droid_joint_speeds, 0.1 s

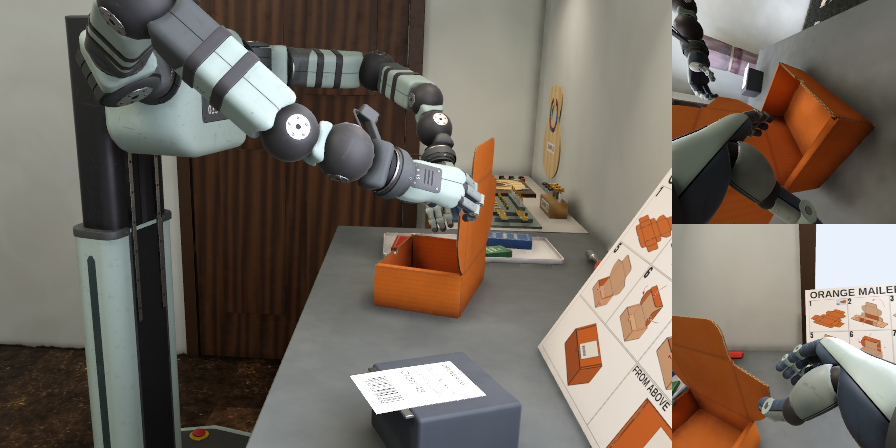R joints 120 47 21 94 -25 -10 -12, 588 -182 201, 3 82 -57, 100 1 8, 36, tips 12 15 104, 17 64 105, 3 64 105, -11 64 102. L joints 89 44 77 97 34 -7 -130, 535 98 95, 33 -2 -94, -3 100 -4, 81, tips 13 30 90, 18 -110 90, 3 -109 92, -10 -108 90. Torso joints 725. Base. Camera 737 -1059 390, -33 91 -25, 94 34 1

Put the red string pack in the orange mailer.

[0.00, 0.00, 0.00, -0.01, 0.00, -0.01, 0.00, 0.56, 0.000, 0.000, 0.000, 0.000, 0.000, 0.000, 0.000, 0.000, 0.000, 0.000, 0.000, 0.000, 0.15, 0.43, -0.12, 0.15, 0.21, -0.34, 0.08, 0.00, 0.001, -0.009, 0.006, 0.000, 0.014, 0.007, 0.000, 0.000, 0.000, 0.000, 0.000, 0.000, 0.000, 0.000, 0.000, 0.00]
